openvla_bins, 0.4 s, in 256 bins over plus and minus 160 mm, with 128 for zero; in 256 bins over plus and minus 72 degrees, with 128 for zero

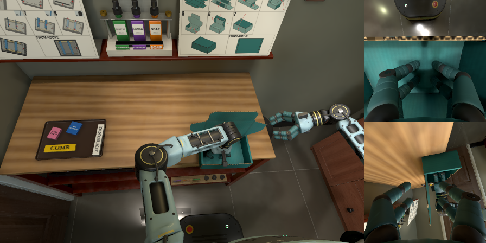R 393 26 820, -87 25 41, -5 81 -59, 54, tips 19 -35 131, 19 35 131, -19 35 131, -19 -35 131. L 155 146 888, -7 47 88, -100 -1 -7, 21, tips 19 20 130, 19 -18 129, -19 -19 129, -19 18 130. Base. Camera 1637, 6 -47 -88

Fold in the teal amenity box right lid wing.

127 119 133 134 123 126 122 128 128 128 128 128 128 128 128 128 128 128 128 128 128 128 128 128 128 64 128 128 128 128 128 128 128 128 128 128 128 128 128 128 128
